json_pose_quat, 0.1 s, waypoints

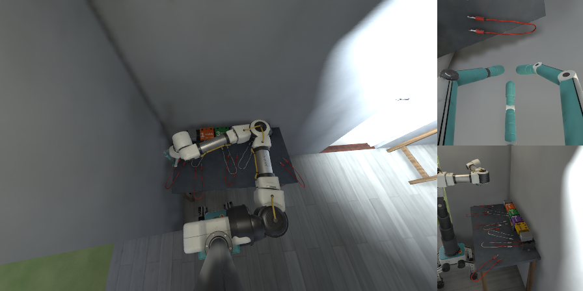R 436 222 333, 11 41 -91, -59 76 27, 22, tips 0 -17 200, 15 9 200, -15 9 200. Base. Camera 42 -13 1188, 47 -7 -88, -15 -99 0
{"arm": {"position": [0.436, 0.222, 0.333], "rotation": [0.117, -0.295, 0.931, 0.181], "gripper": 0.022, "thumb": [0.000, -0.017, 0.200], "index": [0.015, 0.009, 0.200], "middle": [-0.015, 0.009, 0.200]}, "base": [0.000, 0.000, 0.000]}

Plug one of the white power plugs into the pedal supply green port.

{"arm": {"position": [0.485, 0.219, 0.324], "rotation": [0.224, -0.373, 0.875, 0.212]}, "base": [0.000, -0.001, 0.000]}
